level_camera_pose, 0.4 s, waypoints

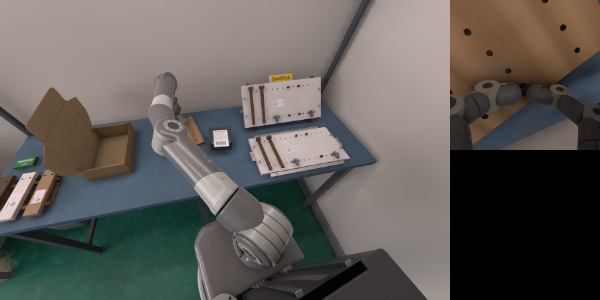R -314 723 755, -12 99 4, -94 -13 32, 5, tips 0 -17 157, 30 107 170, 0 12 159, -30 107 170. Base. Head -23 53. Camera 746, 0 79 61, 100 0 0
R421681439488599504406487532005t500500500i500500500m500500500r500500500 B500500500 E500500

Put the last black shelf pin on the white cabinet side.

R426672438485598511409482537000t500511494i500491505m500484491r500489506 E501500
